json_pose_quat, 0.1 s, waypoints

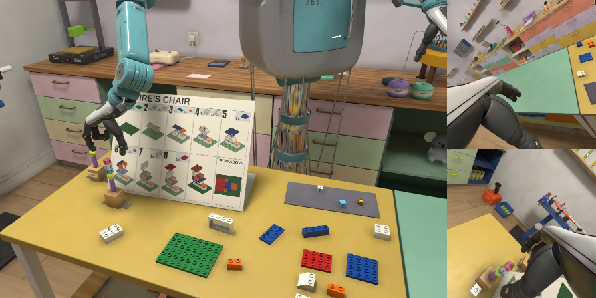R 237 -693 178, 0 0 -100, -56 -83 0, 47, tips 16 4 124, 16 88 123, 6 44 74. L 400 170 349, 0 0 -100, -100 0 0, 96, tips 15 12 123, 21 -106 124, 4 -106 125. Base. Camera 1034 -637 580, -83 27 -49, 32 95 -2
{"right": {"position": [0.237, -0.693, 0.178], "rotation": [0.000, 0.957, -0.291, 0.000], "gripper": 0.047, "thumb": [0.016, 0.004, 0.124], "index": [0.016, 0.088, 0.123], "middle": [0.006, 0.044, 0.074]}, "left": {"position": [0.400, 0.170, 0.349], "rotation": [0.000, 0.707, -0.707, 0.000], "gripper": 0.096, "thumb": [0.015, 0.012, 0.123], "index": [0.021, -0.106, 0.124], "middle": [0.004, -0.106, 0.125]}, "base": [0.000, 0.000, 0.000]}

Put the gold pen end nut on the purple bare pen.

{"right": {"position": [0.272, -0.623, 0.189], "rotation": [0.001, 0.981, -0.195, 0.001], "gripper": 0.024, "thumb": [0.016, 0.021, 0.106], "index": [0.016, 0.069, 0.107], "middle": [0.006, 0.043, 0.074]}, "left": {"position": [0.400, 0.171, 0.349]}}
